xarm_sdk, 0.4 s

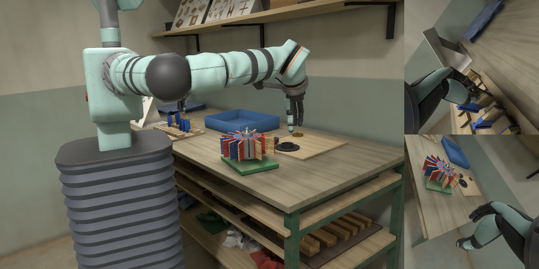R 440 -419 1069, 0 1 -100, 71 70 0, 52, tips 13 7 105, 17 72 105, 4 72 105. L 377 648 931, 0 0 -100, 29 -96 0, 2, tips 12 -32 104, 18 -46 105, 4 -48 105. Base. Camera -17 -1131 1286, 26 93 -27, 95 -29 -8
right.set_servo_cartesian([439.9, -419.1, 1068.7, 179.8, -0.2, 134.6])
right.set_gripper_position(552)
right.move_thumb(12.7, 7.0, 104.7)
right.move_index(17.4, 72.2, 105.3)
right.move_middle(3.8, 71.7, 105.2)
left.set_servo_cartesian([376.9, 647.7, 931.5, 179.9, -0.2, 17.0])
left.set_gripper_position(24)
left.move_thumb(12.4, -32.1, 104.3)
left.move_index(18.5, -46.4, 105.5)
left.move_middle(3.6, -47.5, 105.4)
base.move(0.0, 0.0, 0.0)

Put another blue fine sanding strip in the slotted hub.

right.set_servo_cartesian([439.7, -419.3, 1068.7, 179.8, -0.2, 134.6])
right.set_gripper_position(556)
right.move_thumb(12.8, 6.7, 104.7)
right.move_index(17.4, 72.5, 105.3)
left.set_servo_cartesian([384.9, 604.5, 998.8, 180.0, -0.3, 12.6])
left.set_gripper_position(0)
left.move_thumb(13.7, -45.2, 99.3)
left.move_index(16.8, -38.6, 102.5)
left.move_middle(3.8, -42.4, 103.2)
base.move(-0.1, 0.1, 0.0)
